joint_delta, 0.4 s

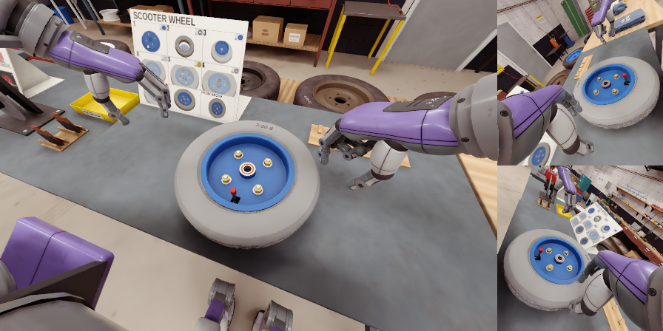R joints 146 58 -94 143 87 -59 39, 364 -64 194, 1 1 -100, 61 79 1, 24, tips 15 20 125, 15 74 125, 7 44 74, -10 40 66. L joints 150 99 -96 125 112 -75 -22, 373 317 197, 0 0 -100, -64 76 0, 60, tips 15 -9 124, 21 -85 125, 4 -84 125, -12 -85 122. Torso joints 342. Base. Head 19 55. Camera 179 24 411, 55 19 -81, 33 -94 0

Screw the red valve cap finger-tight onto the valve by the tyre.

R502566505486542481426501t500500500i499500500m500500500r500500500 L500499501501499499501501t500500500i500500500m500500500r500501500 B500500500
